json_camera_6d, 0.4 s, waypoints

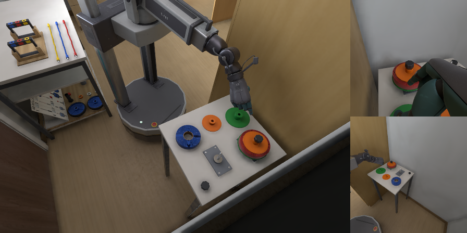R 322 -46 782, 54 52 66, -12 83 -55, 32, tips 15 12 122, 15 82 123, 6 36 87, -9 31 78, -18 32 70. Base. Camera 1528, 2 -54 -84
{"arm": {"position": [0.322, -0.046, 0.782], "rotation": [0.831, -0.217, -0.512, -0.121, 0.828, -0.548], "gripper": 0.032, "thumb": [0.015, 0.012, 0.122], "index": [0.015, 0.082, 0.123], "middle": [0.006, 0.036, 0.087], "ring": [-0.009, 0.031, 0.078], "little": [-0.018, 0.032, 0.070]}, "base": [0.000, 0.000, 0.000]}

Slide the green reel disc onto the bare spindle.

{"arm": {"position": [0.300, -0.055, 0.811], "rotation": [0.894, -0.097, -0.436, -0.172, 0.826, -0.537], "gripper": 0.032, "thumb": [0.015, 0.012, 0.122], "index": [0.015, 0.083, 0.123], "middle": [0.006, 0.036, 0.087], "ring": [-0.009, 0.031, 0.078], "little": [-0.017, 0.032, 0.070]}, "base": [0.000, 0.000, 0.000]}
